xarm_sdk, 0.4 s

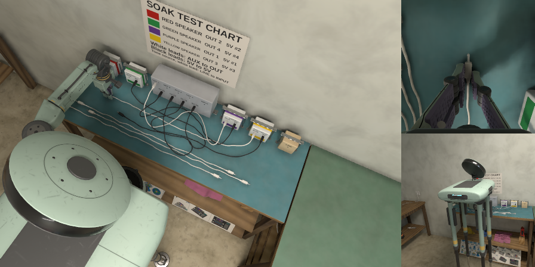R 622 375 20, 0 4 -100, 100 1 0, 10. Base. Camera 87 -270 1225, 41 13 -90, 44 -90 7
arm.set_servo_cartesian([621.5, 375.4, 19.5, -179.9, -2.0, 90.6])
arm.set_gripper_position(71)
base.move(0.0, 0.0, 0.0)

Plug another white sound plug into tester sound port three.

arm.set_servo_cartesian([621.4, 374.2, 23.7, -179.9, -2.0, 90.6])
arm.set_gripper_position(0)
